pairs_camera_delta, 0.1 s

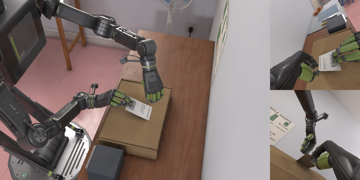R -28 57 1222, 92 39 9, 32 -58 -75, 0, tips 15 41 124, 23 51 125, 6 51 126, -10 43 56, -22 42 51. L 57 35 1222, -1 64 77, -27 -75 61, 10, tips 16 -34 124, 21 -59 126, 4 -59 126, -13 -60 122, -28 -62 109. Base. Camera 1041, 0 -68 -73

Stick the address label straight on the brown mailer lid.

R: position x=-3 y=+3 z=+4 rotation rx=+0.0 ry=-0.1 rz=+0.0 thumb thumb_x=+1 thumb_y=+12 thumb_z=-5 index index_x=-1 index_y=-6 index_z=-2 middle middle_x=-1 middle_y=-6 middle_z=-3 ring ring_x=+0 ring_y=+0 ring_z=+0 little little_x=+1 little_y=+0 little_z=+0 | L: position x=-6 y=+15 z=-4 thumb thumb_x=+0 thumb_y=+0 thumb_z=+0 index index_x=+0 index_y=+0 index_z=+0 middle middle_x=+0 middle_y=+0 middle_z=+0 ring ring_x=+0 ring_y=+0 ring_z=+0 little little_x=+0 little_y=+0 little_z=+0 | base forward=+0 left=+0 turn_left=+0.0
